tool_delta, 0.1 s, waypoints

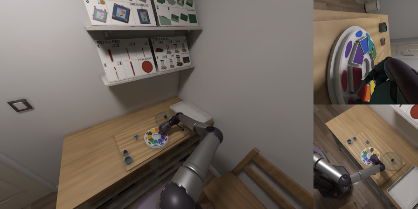R 38 782 649, -46 79 40, -65 0 -76, 21, tips 15 21 124, 15 69 125, 6 44 63, -10 43 56, -22 41 51. Base. Camera 831, 0 59 81, 100 0 0

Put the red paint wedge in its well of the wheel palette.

R501500502499499499485t501517496i502484495m500500500r500499500l500500500 B500500500
